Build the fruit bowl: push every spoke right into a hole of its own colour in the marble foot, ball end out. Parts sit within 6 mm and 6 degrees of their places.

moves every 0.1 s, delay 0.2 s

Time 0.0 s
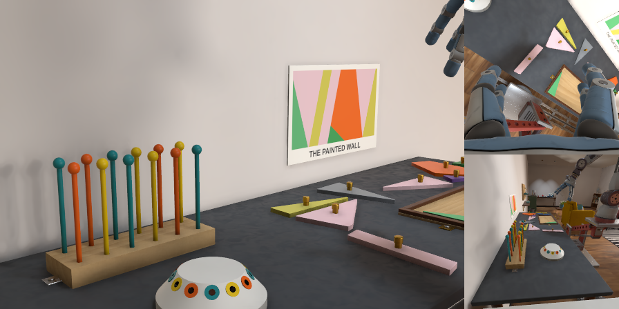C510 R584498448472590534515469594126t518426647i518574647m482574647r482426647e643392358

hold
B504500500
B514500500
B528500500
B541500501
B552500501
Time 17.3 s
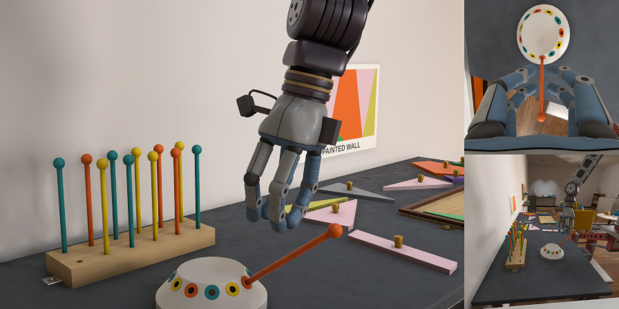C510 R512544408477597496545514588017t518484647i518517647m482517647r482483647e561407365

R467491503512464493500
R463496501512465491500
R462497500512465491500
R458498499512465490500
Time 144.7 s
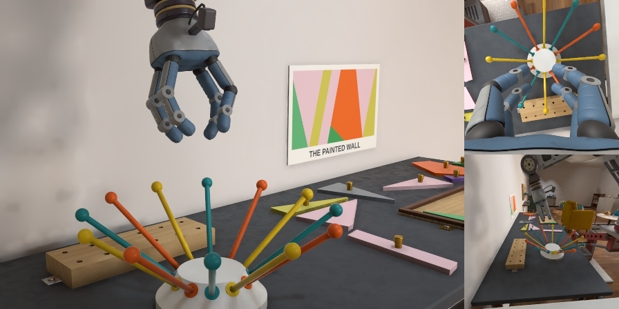C510 R490521425520593468416500445041t518471647i518528647m482528647r482472647e539430381

hold
hold
hold
hold
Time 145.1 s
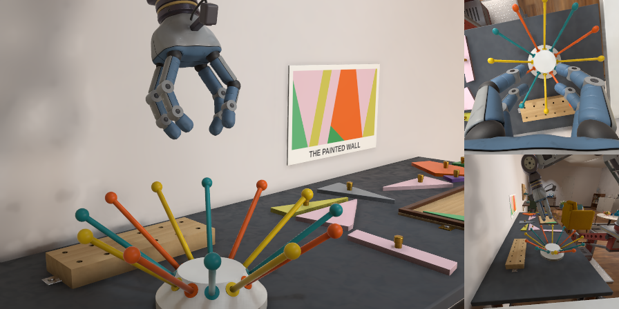C510 R490520425521592468416500445046t518469647i518531647m482531646r482469647e539430381

hold
hold
hold
hold
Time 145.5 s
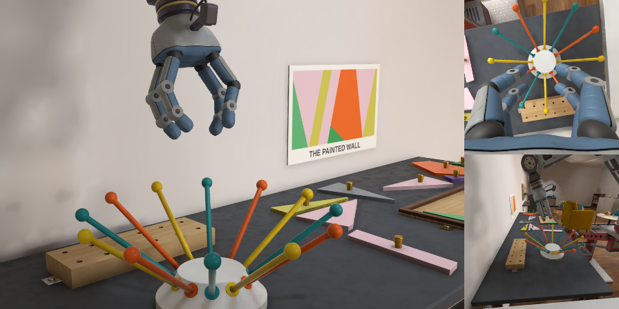C510 R490520425521592468416500445046t518469647i518531647m482531646r482469647e539430381

done
